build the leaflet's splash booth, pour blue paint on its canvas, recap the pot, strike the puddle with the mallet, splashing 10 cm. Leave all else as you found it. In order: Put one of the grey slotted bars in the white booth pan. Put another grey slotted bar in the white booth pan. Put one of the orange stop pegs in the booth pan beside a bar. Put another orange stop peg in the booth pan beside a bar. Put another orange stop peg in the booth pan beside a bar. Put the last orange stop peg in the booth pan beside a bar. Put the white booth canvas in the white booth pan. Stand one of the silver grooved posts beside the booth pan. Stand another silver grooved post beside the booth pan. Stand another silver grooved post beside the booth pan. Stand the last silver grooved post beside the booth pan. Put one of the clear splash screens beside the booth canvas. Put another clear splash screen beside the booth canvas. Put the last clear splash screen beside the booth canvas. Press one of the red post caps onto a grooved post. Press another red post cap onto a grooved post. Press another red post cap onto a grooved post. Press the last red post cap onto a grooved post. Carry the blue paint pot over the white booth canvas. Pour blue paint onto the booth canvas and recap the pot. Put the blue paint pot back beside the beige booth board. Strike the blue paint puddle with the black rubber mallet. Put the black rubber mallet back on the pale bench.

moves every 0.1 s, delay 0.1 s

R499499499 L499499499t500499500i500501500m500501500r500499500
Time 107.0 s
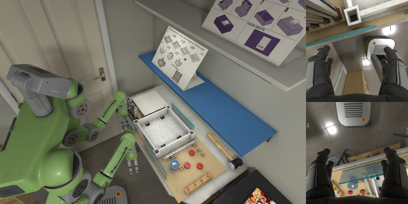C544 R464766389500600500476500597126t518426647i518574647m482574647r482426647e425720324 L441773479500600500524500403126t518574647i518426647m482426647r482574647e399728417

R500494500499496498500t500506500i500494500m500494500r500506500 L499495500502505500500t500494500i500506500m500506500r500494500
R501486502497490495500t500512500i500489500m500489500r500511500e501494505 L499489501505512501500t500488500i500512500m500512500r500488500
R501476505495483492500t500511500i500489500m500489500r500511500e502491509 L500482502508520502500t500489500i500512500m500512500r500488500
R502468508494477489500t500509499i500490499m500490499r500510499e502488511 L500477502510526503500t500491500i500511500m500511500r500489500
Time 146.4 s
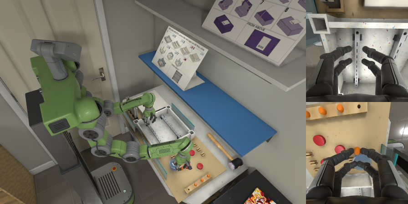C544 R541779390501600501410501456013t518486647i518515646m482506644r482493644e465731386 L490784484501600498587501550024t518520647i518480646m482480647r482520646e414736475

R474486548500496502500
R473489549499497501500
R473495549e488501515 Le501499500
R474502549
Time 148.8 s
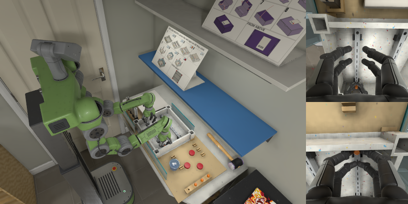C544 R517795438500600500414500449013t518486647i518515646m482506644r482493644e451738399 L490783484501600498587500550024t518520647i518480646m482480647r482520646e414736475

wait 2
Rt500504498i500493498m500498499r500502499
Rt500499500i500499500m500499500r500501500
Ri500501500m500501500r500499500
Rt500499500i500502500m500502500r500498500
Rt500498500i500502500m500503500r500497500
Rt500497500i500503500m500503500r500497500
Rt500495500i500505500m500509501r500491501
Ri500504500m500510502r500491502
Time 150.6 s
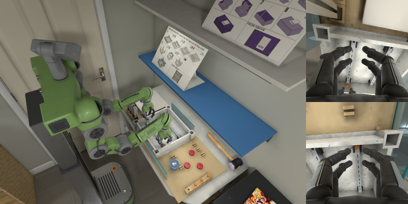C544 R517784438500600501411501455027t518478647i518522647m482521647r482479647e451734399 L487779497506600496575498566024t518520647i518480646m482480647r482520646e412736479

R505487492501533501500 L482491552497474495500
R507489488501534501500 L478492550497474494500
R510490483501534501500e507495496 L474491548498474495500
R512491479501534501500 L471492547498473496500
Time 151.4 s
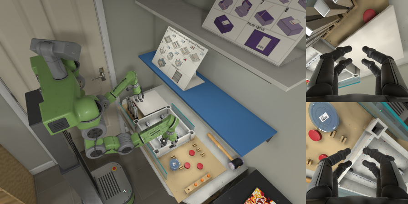C544 R525776426499600504412497548028t518478647i518522647m482522647r482478646e455727396 L468772540524597499508499600024t518520647i518480646m482480647r482520646e400737491

R517498474500534501500 L485497523500489498500
R517499474500534501500 L493498510500495499500
R516500474499534501500
R516501474499534501500
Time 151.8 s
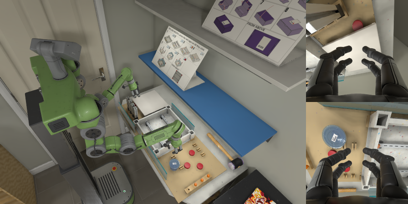C544 R533775415499600505447495585028t518478647i518522647m482522647r482478646e460724393 L462771550526596502490501600024t518520647i518480646m482480647r482520646e397736494

R516501474499534500500
R515502474499534500500
R515502475499534500500
R514504475499534501500
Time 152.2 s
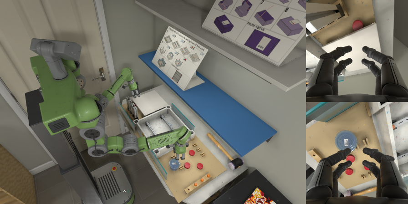C544 R540776404500600504496496600028t518478647i518522647m482522647r482478646e464721390 L462771550526597502490501600024t518520647i518480646m482480647r482520646e397736494

R514505475499534500500
R514505475498534500500
R514505474498534500500e513497493
R513506474499534500500e513498492
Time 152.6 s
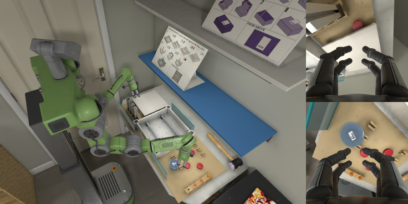C544 R547778394500600502545498589028t518478647i518522647m482522647r482478646e469719387 L462771550526597502490500600024t518520647i518480646m482480647r482520646e397736494

R513507475499535500500e513496492
R513508475499535500500e514494492
R513509474499534500500e515495491 Le501499501
R513509474499534500500
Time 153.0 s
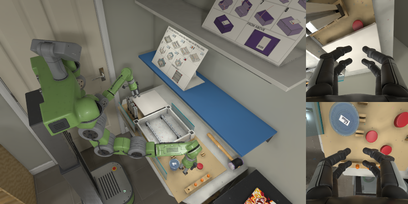C544 R553782383500600501584500555028t518478647i518522647m482522647r482478646e476717383 L462771550526596502490500600024t518520647i518480646m482480647r482520646e397737494

R513509474499534499500
R513509474499534499500
R513509474500533499500
R513509474500533499500
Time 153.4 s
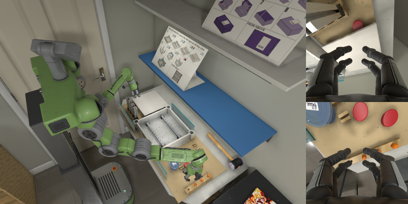C544 R559786371499600500600501507028t518478647i518522647m482522647r482478646e483714378 L462771550526597502490500600024t518520647i518480646m482480647r482520646e397737494

R511508478499529499500
R508506483499523499500
R504503489500515499500e508499495 Le501499501
R501500496e504502498
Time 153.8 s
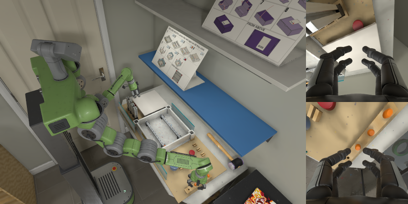C544 R564790362500600500594500465028t518478647i518522647m482522647r482478646e490710374 L462771550526597502490500600024t518520647i518480646m482480647r482520646e397737494

R499499500e501502500
Re501500501 L498499500
hold
R499502502
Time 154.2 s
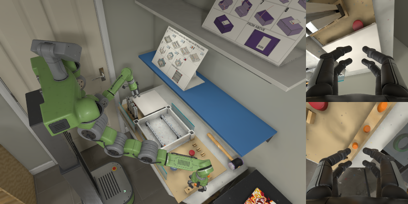C544 R565790360500600500592500460028t518478647i518522647m482522647r482478646e490710373 L462771550526597502490500600024t518520647i518480646m482480647r482520646e397737494

R497509504
R497515504
R498517503
R499512501
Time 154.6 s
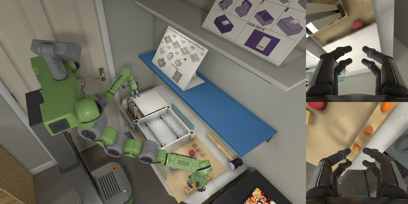C544 R564794362500600500592500460028t518478647i518522647m482522647r482478646e490712373 L462771550526597502490500600024t518520647i518480646m482480647r482520646e397736494

R498506500
R498500500
hold
Rt500506500i500494500m500494500r500505500
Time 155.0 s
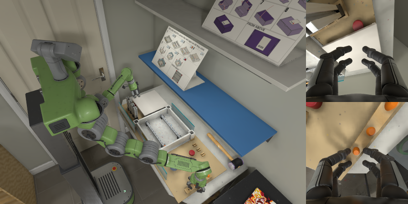C544 R564798362500600500592500460028t518478647i518522647m482522647r482478646e491712373 L462771550526597502490500600024t518520647i518480646m482480647r482520646e397736494

Rt500511500i500489500m500489500r500511500
Rt500504499i500495499m500496499r500504499
Rt500507497i500489496m500490497r500510497
Rt500508496i500487495m500489496r500510496
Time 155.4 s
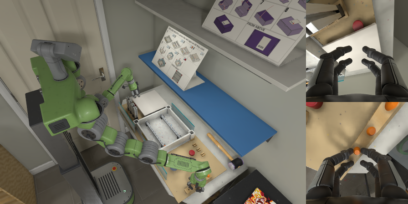C544 R564798362500600500592500460015t518485647i518516647m482515647r482485646e491713373 L462771550526597502490500600024t518520647i518480646m482480647r482520646e397736494

Ri500489496
Rm500494498
Rm500498499
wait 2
R498486501
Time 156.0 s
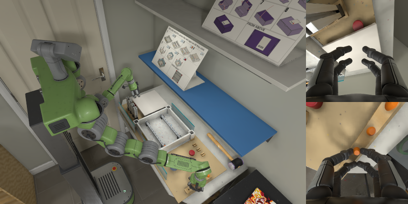C544 R564798362500600500592500460013t518485646i518514646m482506643r482493643e491713373 L462771550526597502490500600024t518520647i518480646m482480647r482520646e397736494

R497473505500499501500
R490470521499496502500e489499512
R481475538498493503500
R476480547498492503500
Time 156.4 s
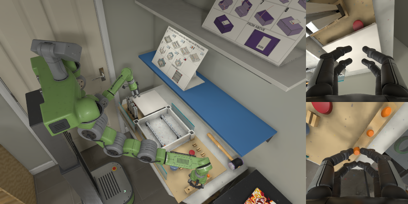C544 R563790365499600500593500462013t518485646i518514646m482506643r482493643e488712376 L462771550526597502490500600024t518520647i518480646m482480647r482520646e397736494

R475482549499491503500
R474485550500491502500
R473487549500491502500
R471488548500490502500
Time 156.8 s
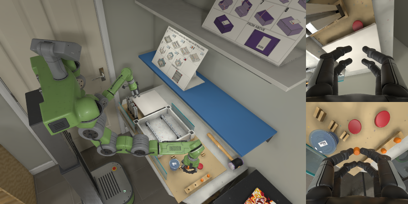C544 R553782386497600497597502474013t518485646i518514646m482506643r482493643e477714385 L462771550526597502490500600024t518520647i518480646m482480647r482520646e397736494

R470489548500490501500
R468491547500490501500
R467493547500490501500
R467494547500489501500
